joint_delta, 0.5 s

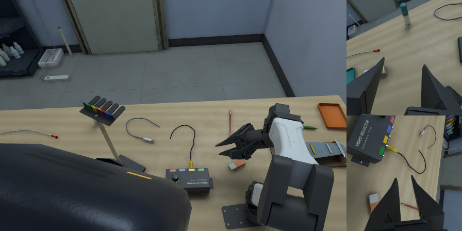R joints -25 -29 145 56 42 35, 238 -224 112, 41 63 -66, 66 29 69, 27. L joints -53 -47 161 34 39 99, 282 327 118, 82 -21 -53, -47 -78 -42, 75. Camera -151 -69 759, 65 -2 -76, -11 -99 -6

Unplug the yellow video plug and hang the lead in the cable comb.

R776532520332570466500
